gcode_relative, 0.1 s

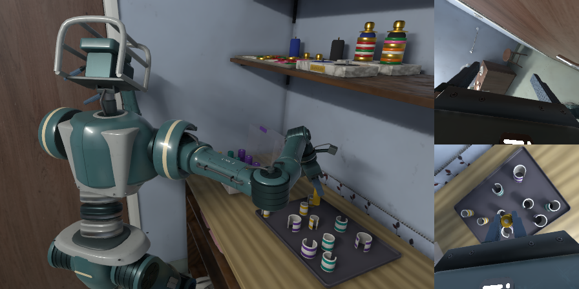R 242 -637 183, 13 -42 -90, -96 -29 0, 23. L 243 330 451, -49 75 -44, 45 -22 -87, 110. Base. Camera -659 -573 667, 88 30 -36, 32 -95 1

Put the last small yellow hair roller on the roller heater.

T1 G91 G1 X11.4 Y21.3 Z-0.7 A-0.1 B0.4 C1.3 S19.2
